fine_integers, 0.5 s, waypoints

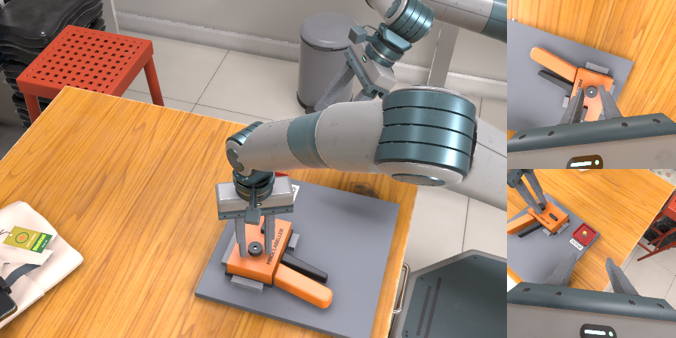R 514 79 158, 45 32 -84, 58 -81 0, 70. L 556 373 70, 0 0 -100, 87 49 0, 37. Camera 283 1009 1006, 27 -63 -72, -93 -38 -2
51374,7854,15831,-27163,-8690,-8098,7034,55615,37315,6955,15832,27097,-1,3664

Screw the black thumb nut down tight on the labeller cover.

51381,7893,15806,-27179,-8766,-8041,7034,55610,37284,6979,15658,27199,-15,1564
